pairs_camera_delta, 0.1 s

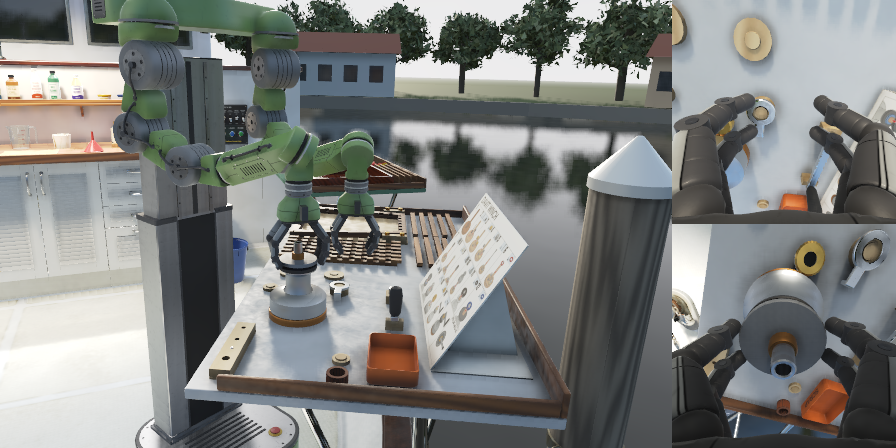R -85 79 1192, -2 96 28, 94 -7 32, 83, tips 19 -50 147, 18 49 147, -18 48 147, -18 -50 147. L 48 61 1361, -2 96 29, 100 0 6, 57, tips 18 37 146, 18 -37 147, -18 -37 147, -18 37 147. Base. Camera 549, 2 -96 -28

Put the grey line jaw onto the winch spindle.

R: position x=+0 y=-15 z=-4 rotation rx=+0.0 ry=+0.0 rz=-0.1 grip=-9 thumb thumb_x=-1 thumb_y=+11 thumb_z=+0 index index_x=+0 index_y=+0 index_z=+0 middle middle_x=+0 middle_y=-10 middle_z=+0 ring ring_x=+0 ring_y=+9 ring_z=+0 | L: position x=-27 y=+38 z=-18 rotation rx=-0.7 ry=+5.6 rz=+2.1 grip=+1 thumb thumb_x=+0 thumb_y=+0 thumb_z=+0 index index_x=+0 index_y=+0 index_z=+0 middle middle_x=+0 middle_y=+1 middle_z=+0 ring ring_x=+0 ring_y=+0 ring_z=+0 | base forward=+0 left=+0 turn_left=+0.0
